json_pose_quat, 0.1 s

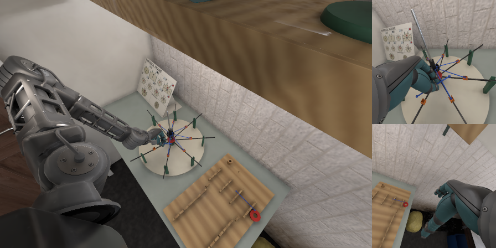R 362 -49 1300, 0 0 -100, 100 0 0, 96, tips 15 -12 123, 21 106 124, 4 106 125, -13 107 122. L 246 518 937, 25 -17 -95, -56 -83 0, 0, tips 15 -38 125, 24 -53 126, 6 -53 126, -10 -41 61. Base. Camera 190 70 1641, 25 58 -78, 92 -40 0
{"right": {"position": [0.362, -0.049, 1.300], "rotation": [0.001, -0.707, -0.707, 0.000], "gripper": 0.096, "thumb": [0.015, -0.012, 0.123], "index": [0.021, 0.106, 0.124], "middle": [0.004, 0.106, 0.125], "ring": [-0.013, 0.107, 0.122]}, "left": {"position": [0.246, 0.518, 0.937], "rotation": [0.047, 0.945, -0.289, 0.149], "gripper": 0.000, "thumb": [0.015, -0.038, 0.125], "index": [0.024, -0.053, 0.126], "middle": [0.006, -0.053, 0.126], "ring": [-0.010, -0.041, 0.061]}, "base": [0.000, 0.000, 0.000]}

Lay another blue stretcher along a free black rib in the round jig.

{"right": {"position": [0.362, -0.049, 1.301]}, "left": {"position": [0.240, 0.573, 0.924], "rotation": [0.047, 0.952, -0.250, 0.168], "thumb": [0.016, -0.045, 0.124], "index": [0.023, -0.052, 0.125], "middle": [0.006, -0.050, 0.125]}}
